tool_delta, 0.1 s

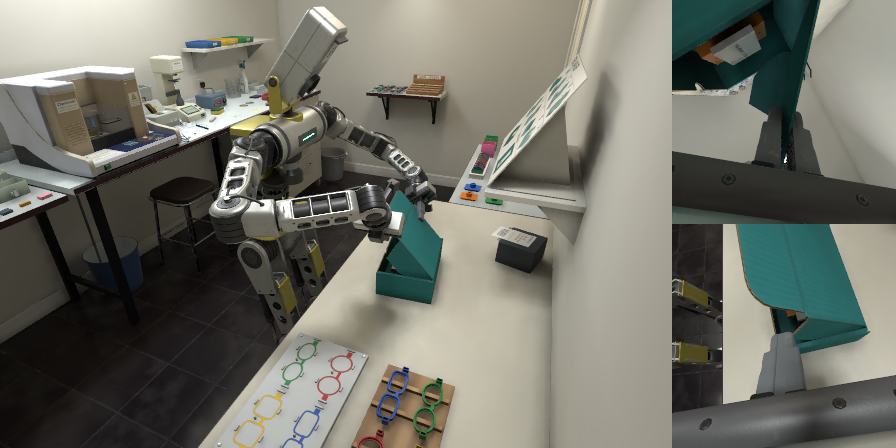R 116 528 893, 24 75 62, 93 0 -36, 0. L 238 583 1083, -12 25 -96, 69 -67 -26, 7. Base. Camera 736, -1 48 88, 100 2 0

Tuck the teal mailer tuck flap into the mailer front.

R549505484499482499500 L502498501500500499493 B500500500
